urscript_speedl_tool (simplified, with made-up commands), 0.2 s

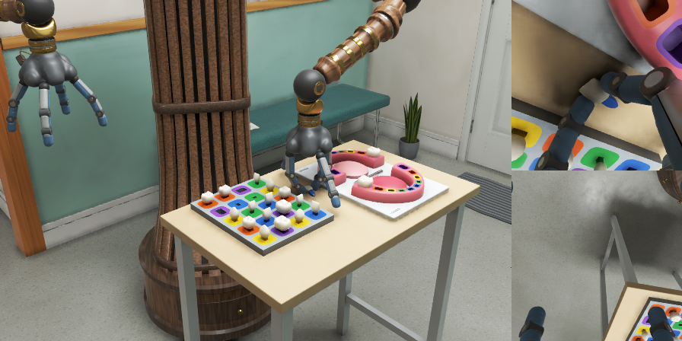R -504 457 1247, 0 100 0, 99 0 13, 195, tips 0 -110 179, 109 0 179, 0 109 179, -109 0 179. L 133 668 1291, 1 100 -3, 90 0 44, 17, tips 0 19 179, 136 0 166, 0 -18 179, -136 0 166. Base. Camera 689, -1 43 90, 100 2 0

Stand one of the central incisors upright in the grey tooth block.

right: speedl(in_tool([0.000, 0.000, 0.000, 0.00, 0.00, 0.00]), a=5)
right: rq_move(0)
right: set_thumb([0.000, 0.000, 0.000])
right: set_index([0.000, 0.000, 0.000])
right: set_middle([0.000, 0.000, 0.000])
right: set_ring([0.000, 0.000, 0.000])
left: speedl(in_tool([0.000, -0.001, -0.016, 0.00, 0.00, 0.00]), a=5)
left: rq_move(252)
left: set_thumb([0.000, 0.000, 0.000])
left: set_index([-0.019, 0.000, 0.010])
left: set_middle([0.000, 0.005, 0.004])
left: set_ring([0.011, 0.000, 0.007])
set_base([0.000, 0.000, 0.00])
